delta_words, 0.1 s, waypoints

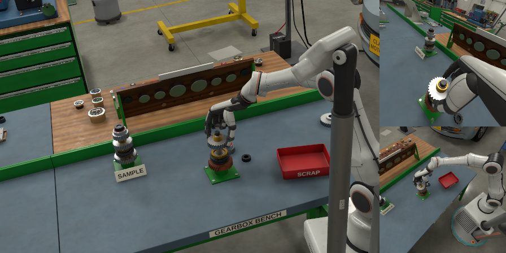R -19 1080 1620, -24 94 -24, -71 0 71, 49, tips 20 18 177, 22 115 178, 9 62 95, -14 58 85, -30 57 77. Base. Camera 1249, -6 53 85, 99 12 0

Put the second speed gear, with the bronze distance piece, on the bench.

R right 1 up 37 away 1 close 14t504543491i504460491m500500498r500501498l500500499 B500500500
